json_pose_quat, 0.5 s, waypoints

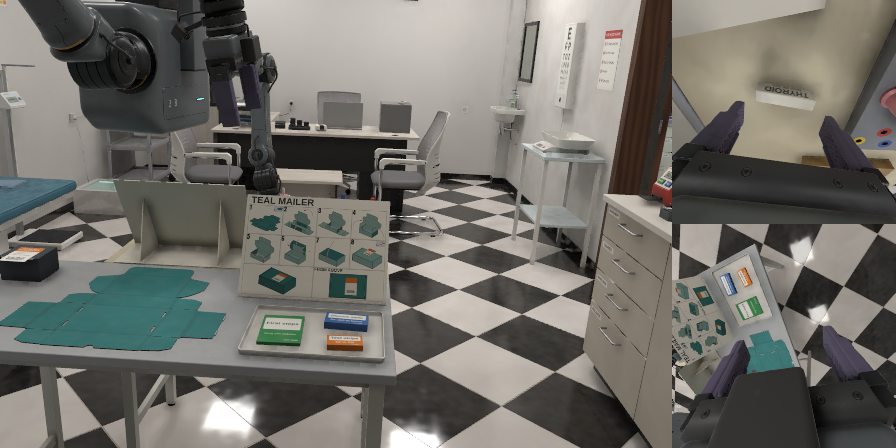R 374 -359 581, 12 19 -97, 2 -98 -19, 94. L 142 528 61, 26 0 -97, 1 100 0, 94. Base. Camera 755 -1279 681, -22 93 -28, 97 24 4
{"right": {"position": [0.374, -0.359, 0.581], "rotation": [0.096, -0.993, -0.004, -0.063], "gripper": 0.094}, "left": {"position": [0.142, 0.528, 0.061], "rotation": [0.131, 0.006, 0.991, -0.001], "gripper": 0.094}, "base": [0.000, 0.000, 0.000]}

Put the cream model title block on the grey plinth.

{"left": {"position": [0.141, 0.527, 0.026], "gripper": 0.054}}
